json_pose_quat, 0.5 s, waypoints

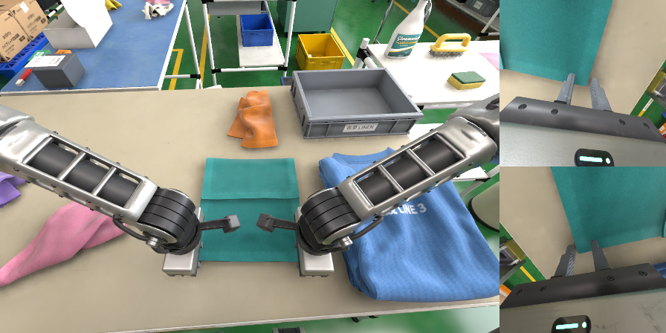R 256 -120 19, 5 0 -100, 100 -6 5, 30. L 268 103 18, 5 0 -100, -100 7 -5, 30. Base. Head -3 53. Camera 114 -4 517, 61 -3 -79, -5 -100 0
{"right": {"position": [0.256, -0.120, 0.019], "rotation": [0.019, 0.728, 0.685, 0.017], "gripper": 0.030}, "left": {"position": [0.268, 0.103, 0.018], "rotation": [0.017, -0.682, 0.731, -0.015], "gripper": 0.030}, "base": [0.000, 0.000, 0.000], "head": [-0.051, 0.918]}

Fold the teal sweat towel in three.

{"right": {"position": [0.255, -0.120, 0.013], "rotation": [0.018, 0.728, 0.685, 0.017]}, "left": {"position": [0.268, 0.103, 0.012]}}
